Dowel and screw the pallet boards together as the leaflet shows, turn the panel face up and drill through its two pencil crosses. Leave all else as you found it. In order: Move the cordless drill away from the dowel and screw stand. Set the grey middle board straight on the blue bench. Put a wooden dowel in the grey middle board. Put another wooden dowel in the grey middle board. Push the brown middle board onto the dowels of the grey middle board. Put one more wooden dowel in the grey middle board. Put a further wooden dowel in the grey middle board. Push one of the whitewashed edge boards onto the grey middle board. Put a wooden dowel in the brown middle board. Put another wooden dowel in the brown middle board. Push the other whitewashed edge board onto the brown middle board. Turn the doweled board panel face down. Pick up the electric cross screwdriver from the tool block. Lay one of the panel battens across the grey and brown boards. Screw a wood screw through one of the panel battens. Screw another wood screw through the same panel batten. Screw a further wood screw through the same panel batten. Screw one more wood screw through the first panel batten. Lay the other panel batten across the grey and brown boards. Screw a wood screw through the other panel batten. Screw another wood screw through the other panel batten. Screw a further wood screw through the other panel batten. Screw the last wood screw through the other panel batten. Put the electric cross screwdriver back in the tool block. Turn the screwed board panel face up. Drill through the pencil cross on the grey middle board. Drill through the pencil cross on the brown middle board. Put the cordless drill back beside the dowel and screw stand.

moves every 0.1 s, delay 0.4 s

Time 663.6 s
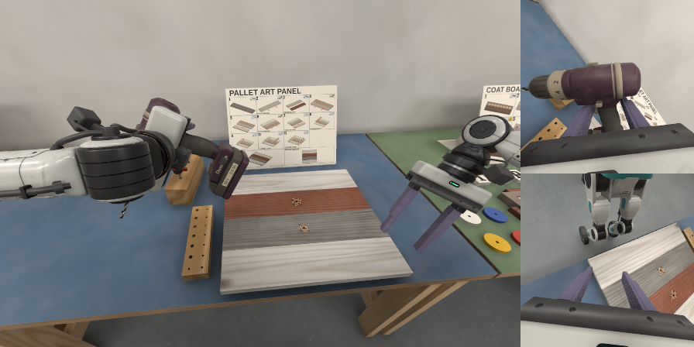C540 R580606318460587471416477549070e624546264 L454560356491540591544420540059e386533282 E500540

R502499498 L503494498 B490500467
B489501459
B487501452
B484501446
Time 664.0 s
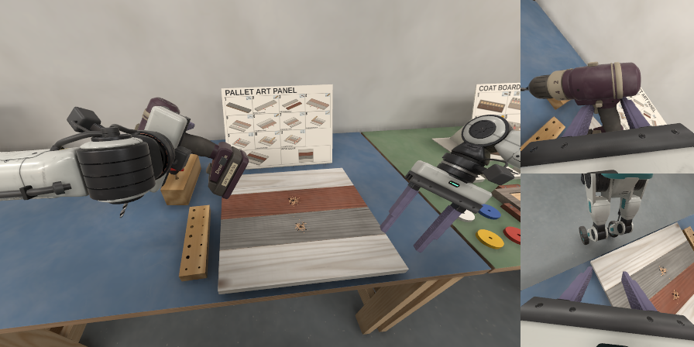C540 R580606318460587471416477548070e624546264 L454560356491540591544420540059e386533281 E500540

B482501441
R501500498 B481501435
R501500499 L501495498 B481501430
B480501426
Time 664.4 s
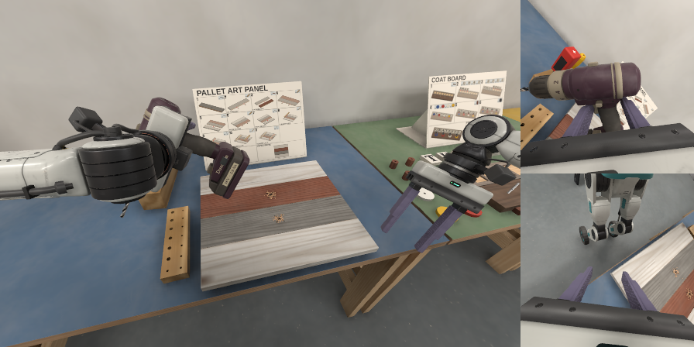C540 R581606318460587471416477549070e625546261 L455560356491540591544420540059e388533283 E500540

B478501424
B477502421
B477502420
R500499499 L501495498 B477502419
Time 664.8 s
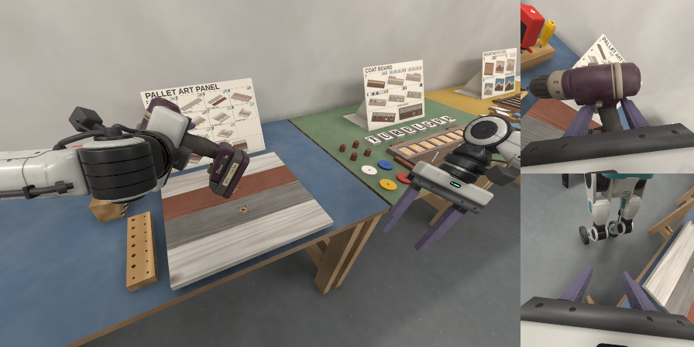C540 R581606318460587471416477549070e626546259 L455560356491540591544420540059e389533284 E500540

B477502420
B477502421
B478501423
B479501426
